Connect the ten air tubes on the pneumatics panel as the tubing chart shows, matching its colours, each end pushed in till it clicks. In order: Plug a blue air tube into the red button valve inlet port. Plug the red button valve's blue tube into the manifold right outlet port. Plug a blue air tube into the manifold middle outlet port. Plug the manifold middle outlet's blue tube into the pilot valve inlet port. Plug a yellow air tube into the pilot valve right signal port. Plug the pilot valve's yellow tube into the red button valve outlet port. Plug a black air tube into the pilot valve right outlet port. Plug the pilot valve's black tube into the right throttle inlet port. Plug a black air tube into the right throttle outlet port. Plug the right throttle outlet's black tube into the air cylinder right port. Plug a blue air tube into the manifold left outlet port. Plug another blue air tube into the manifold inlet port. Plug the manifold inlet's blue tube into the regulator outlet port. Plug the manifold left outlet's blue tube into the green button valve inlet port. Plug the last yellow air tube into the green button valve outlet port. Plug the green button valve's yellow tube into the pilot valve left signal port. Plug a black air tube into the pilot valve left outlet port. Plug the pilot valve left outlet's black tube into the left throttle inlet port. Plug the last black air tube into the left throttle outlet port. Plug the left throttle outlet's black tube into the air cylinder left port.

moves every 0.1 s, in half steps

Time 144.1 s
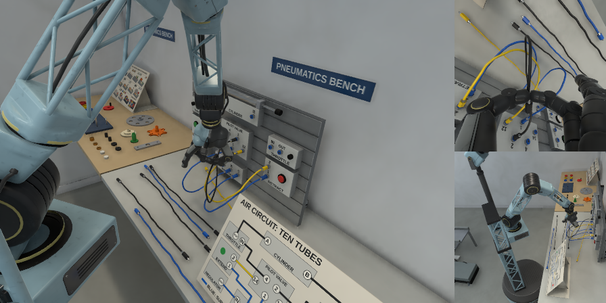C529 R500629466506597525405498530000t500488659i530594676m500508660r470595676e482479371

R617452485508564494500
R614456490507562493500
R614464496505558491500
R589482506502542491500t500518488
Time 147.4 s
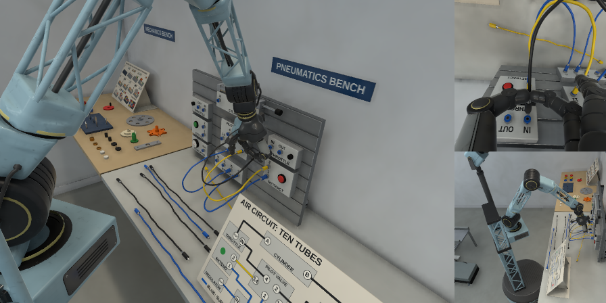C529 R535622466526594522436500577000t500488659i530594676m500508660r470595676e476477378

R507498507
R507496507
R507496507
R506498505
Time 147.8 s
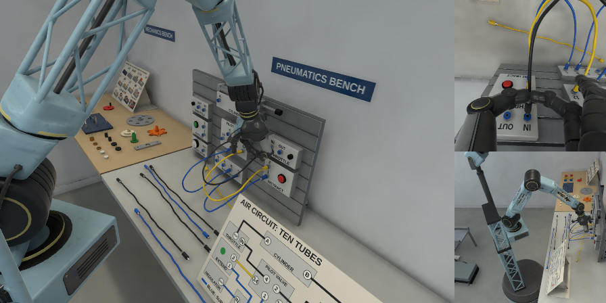C529 R536621467526594522436500577000t500488659i530594676m500508660r470595676e477478378

R506500505
R507500507
R507502507
R507504507
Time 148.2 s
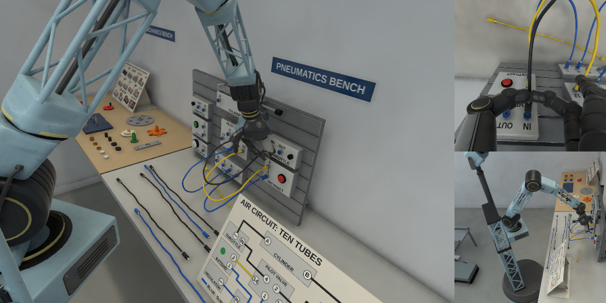C529 R538621469526594522436500577000t500488659i530594676m500508660r470595676e478478379

R507504507
R507502507
R509500508
R500500500t500518487
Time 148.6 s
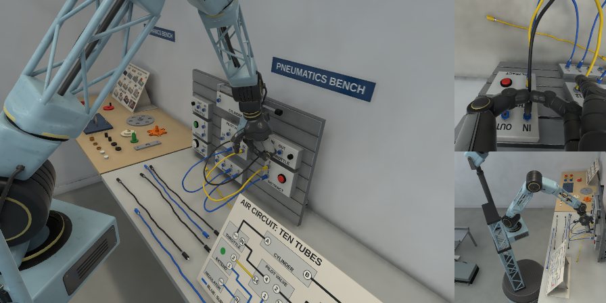C529 R539622470526594522436500577000t500488659i530594676m500508661r470595676e480480380

R497498497
hold
R501498501
hold
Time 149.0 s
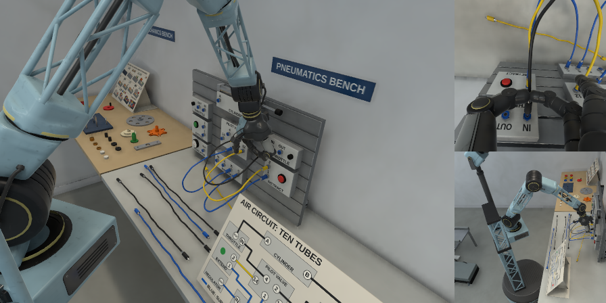C529 R538622469526594522436500577000t500488659i530594676m500508661r470595676e479479380

hold
R503496500
R504488501
R506480503
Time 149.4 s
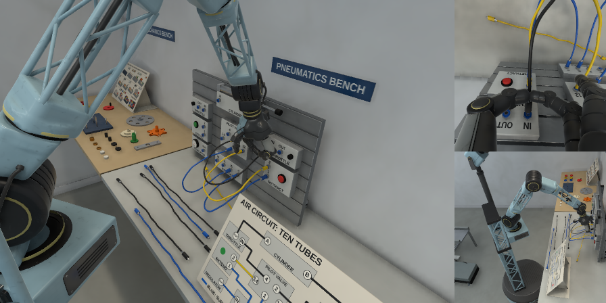C529 R539621469526594522436500577000t500488659i530594676m500508661r470595676e479479379

R510480507
R516486512
R519490512
R517490511t500516489m500475483
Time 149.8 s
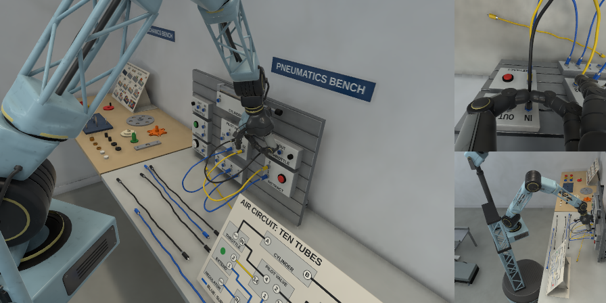C529 R540618470526594522436500577000t500488659i530594676m500508660r470595676e479479378

R515492511t500514490i500502499m500478485r500502499
R515494511t500512492i500505498m500481488r500504498
R516498512t500510494i500507497m500485491r500507497
R516500512t500508495i500509496m500488493r500509496
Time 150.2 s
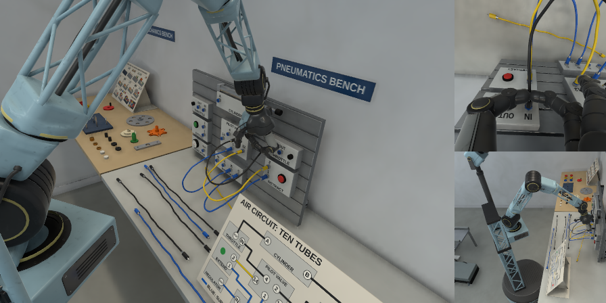C529 R540618470526594521436500577000t500488659i530600674m500508661r470600674e480479378

Rt500505497i500509495m500492496r500509495
Ri500510494m500493497r500510494
Rt500505497i500509494r500509494
Ri500508495r500508495
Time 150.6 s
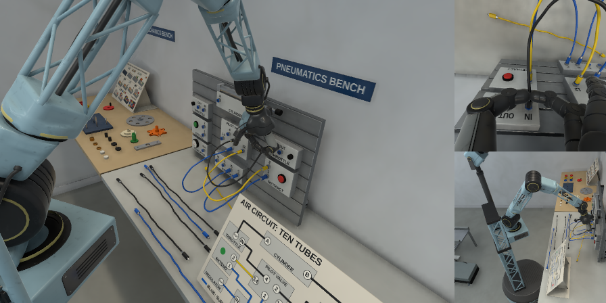C529 R540618470526594522436500577000t500487659i530610668m500509661r470611668e480479379

Ri500505496
Ri500503498r500503498
hold
Rt500505497i500502499r500501499
R507498504t500502498i500502498m500496498r500503498
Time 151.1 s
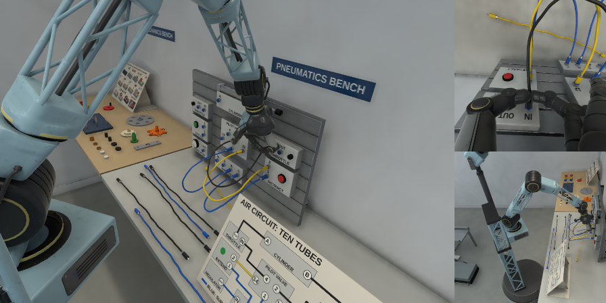C529 R540618470526594522436500577000t500487659i530617664m500509661r470616664e480479379

R501498499t500497499i500505495m500504499r500506495
R501500499t500494499i500505496m500508500r500507494
Rt500493499i500505496m500509500
Rt500495500m500507500
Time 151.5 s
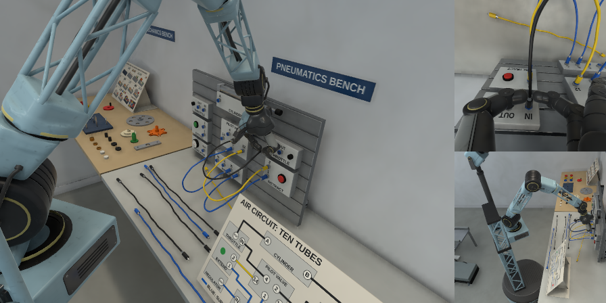C529 R541618470526594522436500577010t500482658i530619662m500515660r470620661e479479378

Ri500505496m500503500r500505496
Ri500505496
hold
hold
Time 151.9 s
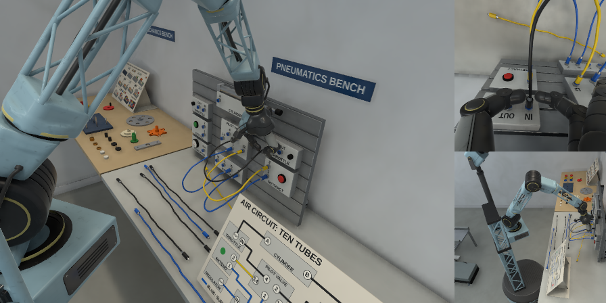C529 R540618470526594522436500577015t500480658i530623658m500518660r470624657e479479378

Ri500502498
hold
hold
hold
